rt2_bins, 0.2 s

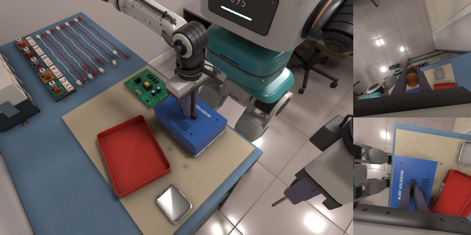R 346 27 95, 0 -1 -100, 100 0 0, 14. L 406 362 253, 0 0 -100, 98 -18 0, 29. Base. Camera 615 302 614, -35 -45 -82, -74 67 -5

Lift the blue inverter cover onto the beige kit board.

0 128 128 134 128 128 128 255 128 128 128 128 128 128 255 128 128 128
